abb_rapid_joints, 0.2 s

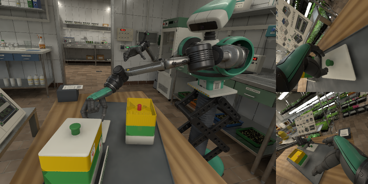R joints 42 47 -19 122 -105 56 -117, 504 -70 277, -3 88 -48, 100 6 4, 96, tips 15 -12 123, 21 106 124, 4 106 125, -13 107 122, -28 104 102. L joints 102 29 -115 59 52 -58 57, 728 301 64, 4 40 -92, -97 -20 -12, 40, tips 15 -19 124, 24 -74 125, 7 -74 125, -10 -41 66, -21 -39 60. Torso joints 216. Camera 670 856 388, -20 -92 -34, -98 19 6
T_ROB_R: MoveAbsJ [42.4,47.2,-19.0,122.2,-104.5,56.4,-117.1], vmax, fine, tool0;
T_ROB_R: g_MoveTo 96.0;
T_ROB_R: Set_thumb [14.9,-12.0,123.1];
T_ROB_R: Set_index [21.1,105.6,124.2];
T_ROB_R: Set_middle [3.9,106.3,125.3];
T_ROB_R: Set_ring [-12.5,106.7,121.6];
T_ROB_R: Set_little [-28.1,104.4,102.2];
T_ROB_L: MoveAbsJ [102.0,28.5,-114.6,59.3,52.1,-58.1,56.9], vmax, fine, tool0;
T_ROB_L: g_MoveTo 40.0;
T_ROB_L: Set_thumb [14.7,-19.2,124.1];
T_ROB_L: Set_index [23.6,-74.2,125.2];
T_ROB_L: Set_middle [6.5,-74.2,125.2];
T_ROB_L: Set_ring [-9.5,-40.6,66.2];
T_ROB_L: Set_little [-21.0,-38.8,59.7];
Set_torso [215.7];

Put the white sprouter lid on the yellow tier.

T_ROB_R: MoveAbsJ [42.3,47.2,-19.0,122.2,-104.5,56.3,-117.1], vmax, fine, tool0;
T_ROB_L: MoveAbsJ [102.0,28.6,-114.7,59.4,52.0,-58.0,57.1], vmax, fine, tool0;
T_ROB_L: Set_thumb [14.8,-19.2,124.1];
T_ROB_L: Set_middle [6.5,-74.7,124.7];
T_ROB_L: Set_ring [-9.6,-40.6,66.3];
T_ROB_L: Set_little [-20.7,-38.8,59.7];
